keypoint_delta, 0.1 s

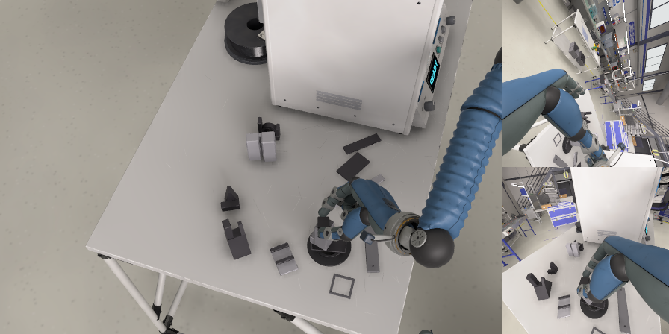R 72 1233 605, -63 78 6, 8 -1 100, 13, tips 28 48 198, 28 102 200, 11 71 104, -18 68 92. L 137 1063 239, -30 -3 95, 88 -40 26, 154, tips 26 17 196, 37 -167 198, 7 -168 200, -22 -169 194. Camera 2386, -7 85 53, 100 9 0

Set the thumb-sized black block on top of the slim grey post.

R500499500501501505500501496t500501500i500499500m500500500r500500500 L500500500500500500500500501t500500500
